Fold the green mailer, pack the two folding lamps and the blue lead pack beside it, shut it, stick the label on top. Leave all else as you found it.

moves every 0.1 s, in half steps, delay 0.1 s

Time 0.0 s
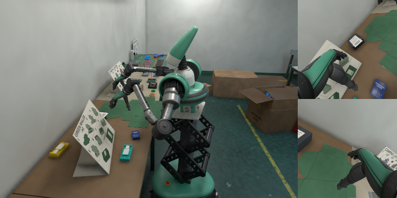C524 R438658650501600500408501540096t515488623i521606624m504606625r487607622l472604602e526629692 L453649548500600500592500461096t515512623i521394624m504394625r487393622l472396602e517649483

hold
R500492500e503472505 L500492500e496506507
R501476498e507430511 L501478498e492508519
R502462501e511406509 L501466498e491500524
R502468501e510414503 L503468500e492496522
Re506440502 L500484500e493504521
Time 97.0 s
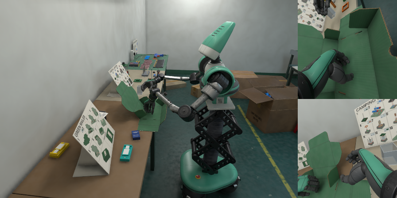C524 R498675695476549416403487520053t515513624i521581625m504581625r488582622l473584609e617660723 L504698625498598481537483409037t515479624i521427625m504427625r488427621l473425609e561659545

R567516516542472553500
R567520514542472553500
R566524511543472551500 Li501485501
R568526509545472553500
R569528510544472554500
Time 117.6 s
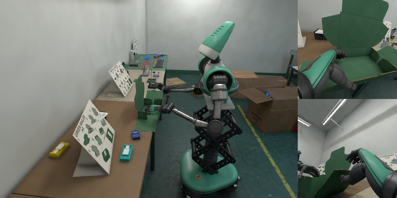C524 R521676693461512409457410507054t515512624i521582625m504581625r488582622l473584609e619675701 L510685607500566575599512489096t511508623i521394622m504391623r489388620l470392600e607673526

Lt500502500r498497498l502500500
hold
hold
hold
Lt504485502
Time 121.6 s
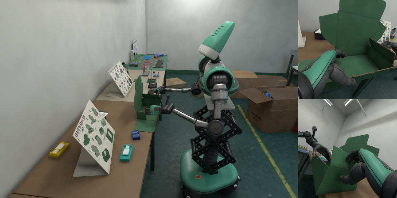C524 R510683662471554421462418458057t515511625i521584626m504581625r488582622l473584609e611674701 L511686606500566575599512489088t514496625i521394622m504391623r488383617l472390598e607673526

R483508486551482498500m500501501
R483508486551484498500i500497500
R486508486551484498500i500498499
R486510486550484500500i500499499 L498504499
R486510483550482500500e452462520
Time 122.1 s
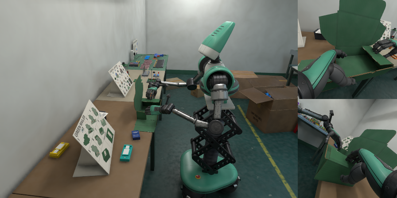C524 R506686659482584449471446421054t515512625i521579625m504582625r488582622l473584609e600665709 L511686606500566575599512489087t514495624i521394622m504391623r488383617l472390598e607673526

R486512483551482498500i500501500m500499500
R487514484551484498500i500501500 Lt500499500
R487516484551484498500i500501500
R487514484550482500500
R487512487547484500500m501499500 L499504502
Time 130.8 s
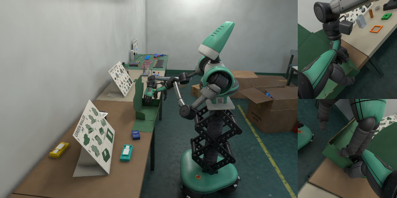C524 R501694661490599510488509401004t515539624i520559625m504558624r488557621l473557609e582653708 L525680655492600504589509456060t515491624i521416626m504415625r487415621l472413609e568667565

L500518500
Ri500487495r501496498 L501524498
L501530498
L501534498
L501534498m500499503
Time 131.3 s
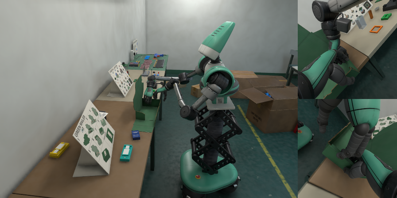C524 R501694661490599510488509401004t515539624i521559625m504558624r488557620l473557609e582653708 L524681656489599506589513456060t515491624i521416626m504417622r487415621l472413609e569668564

Lm500499504
hold
Lm500499505
Rt502518493i499490496m500491495r500498499
Rt501507498i500496499m500496498r500499500 Lm500498506
Rt500499500i500501500m500501500r500501500 Lm500497506
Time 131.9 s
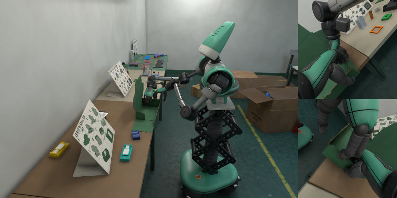C524 R501694661490599510488509401004t514539624i521559625m504558624r488557620l473557609e582653708 L524681656488599506589514456059t515491624i521416626m504417623r487415621l472413609e569668564

Rt500499500i500501500r500501500l500502500 Lm500496506
Rt500499500i500502500m500502500r500502500l500503500 Lm501495505
Rt500499500i500502500m500503500r500503500l500503500
Rt501495500i500505500m500505500r500506500l500506500 Lm501494505
Rt501486499i500510500m500511500r500510501l499512501 L501534498
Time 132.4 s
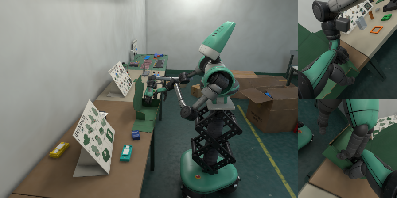C524 R502694661490599510488509401011t514535624i521562625m504561624r488560621l473560609e583653708 L524681656487599506589514456060t515491624i521416626m504417625r487415621l472413609e570668564

Rt501486500i500510500m500511501r500510501l499513501 Lm500494504
Rt500491500m500507501r500508501l500510500 Lm500493503
hold
hold
hold
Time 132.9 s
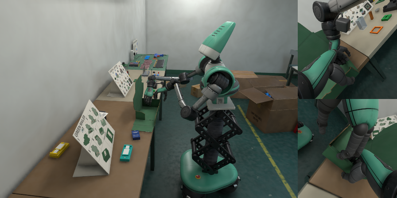C524 R502694661490599510488509401036t515522624i521572625m504572625r488572622l472575609e583653708 L525681656487599506589514456060t515491624i521416626m504416626r487415621l472413609e570668564

Rr500501500
hold
R496502499 L498536499m501493503
R494502495498502499500 L498538499
R492502494497504500500
R493500496497504500500 Lm500493503
R494502498
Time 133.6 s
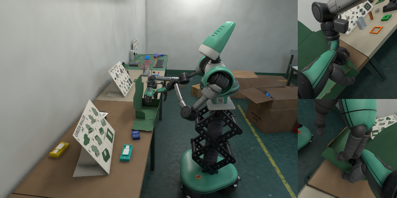C524 R501694660490599509486508401036t515522624i521572625m504572625r488573622l472575609e582653708 L525681656487599507589515456060t515491624i521416626m505415625r487415621l472413609e570668564

R496502499498502499500 Lm499494503
hold
hold
hold
hold
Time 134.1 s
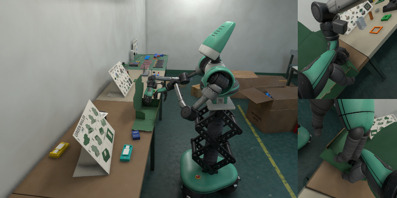C524 R501694659490599509485507401036t515522624i521572625m504572625r488573622l472575609e582653708 L525681656487599507589514456060t515491624i521416626m504415625r487415621l472413609e570668564

R495504503
R493506505
hold
hold
hold
L497522497t500496500i500503500m500501502r500504500l500504500
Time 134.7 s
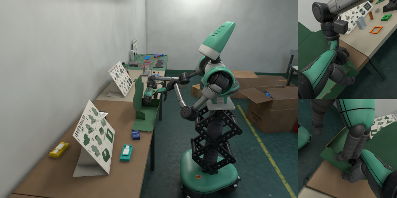C524 R501694660490599509485507401036t515522624i521572625m504572625r488573622l472575609e582653708 L525681656487599507589514456060t515491624i521416626m504415625r487415621l472413609e570668564

R496498502 L497506497t500495500i500504500m500504501r500505500l500505500
R495478503 L498492499i500504500m500505501r500505500l500504500
R498450506 L499480494t500497500i500504500m500505500l500502500
R502424504 L499470473i500501500m500501500
R506416505 L497466451t501491499i500505499m500501499e492492465
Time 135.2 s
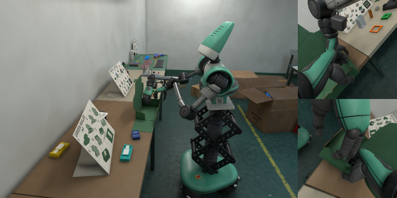C524 R500687661491599509485507401036t515522624i521572625m504572625r488573622l472575609e581650709 L524679655491600504589509456050t515486624i521421626m504420625r487420621l472419609e568667564

R521444509493500499500 L495470434t500499500i500501500m500502500r500501500e495494449
R536478519485502496500 L491472426501500498500t500497500i500502500
R546500525479502493500 L490478421505500497500t500504500i500498500m500501500
R545504524481502495500 L488482420514500493500
R530514514487500497500 L482490415524498486500
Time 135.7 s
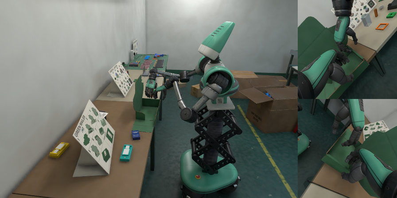C524 R508678664492600498484497401036t515522624i521572625m504572625r488573622l472575609e589651716 L522671637493599507589509456046t515483624i521422625m504422625r487421621l472419609e570667548

R512524505 L476496410535496482500t500501500
R501526498498500499500 L471502409541494482500
R498524499 L471504409542496480500
R500522500 L473502410542496480500
R500524503m500502501 L473502410542496480500
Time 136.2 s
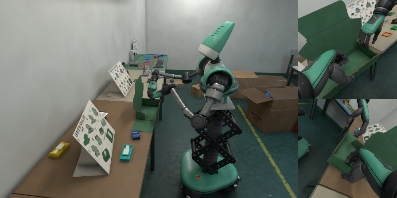C524 R510682665493600493484492402035t515522624i521572625m504571624r488573622l472575609e591653716 L516671614508592539592508462049t515485624i521421625m504422625r487421621l472419609e586668527

R500502503e498494506 L472504412542494480500
R498478499505504497500 L472506412542494478500
R489470475511518496500m500502502 L472504412541496479500
R478472451519536495500m500500501 L475502412542496480500
R473486429526550493500m500499500 L476502410544496482500
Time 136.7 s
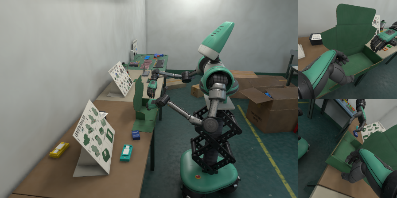C524 R509678662494600499475497403036t515522624i521572625m504573626r488573622l472575609e588651716 L509671592520568570595504468049t515485624i521421625m504422625r487421621l472419609e597667520

R468494422529556493500m500499499 L479508413541496482500
R471508432525552495500 L494522422529498487500
R475522448519542495500 L512538432515498491500
R487542471510524498500 L528546440
R496558489 L538548451501500498500
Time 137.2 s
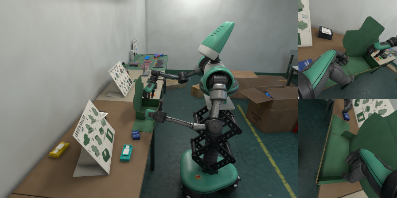C524 R502680647505598520438519424036t515522624i521572625m504572625r488573622l472575609e577650704 L508676572525545586596500472049t515485624i521421625m504422625r487421621l472419609e603669520

R501568498502500501500 L547550469
R502568501 L554548488
R499568502 L557546497
R502566501 L552542499
R500540500 L534526500
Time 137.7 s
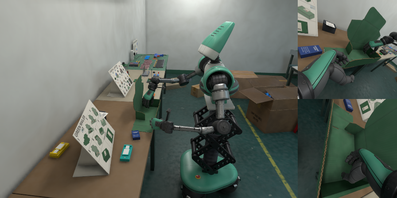C524 R502697646505598521438520424036t515522624i521572625m504572625r488573622l472575609e581656703 L521688566525545586596500472049t515485624i521421625m504422625r487421621l472419609e617671521

L513510500
hold
R502512504i500503501
Ri501504501
Ri501505502
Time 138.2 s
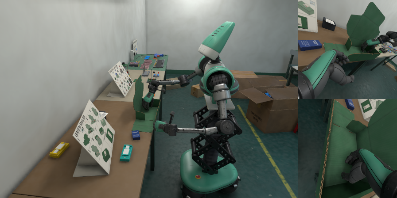C524 R502699646503598520437518424034t515522624i521569624m504572625r488573622l472575609e581656702 L524690566525545586596500472049t515485624i521421625m504422625r487421621l472419609e618671522

Ri501506502
hold
Ri500507502
hold
Ri500508502
hold
R503516505i501509501
R502518504i501510501
hold
Ri501511501
hold
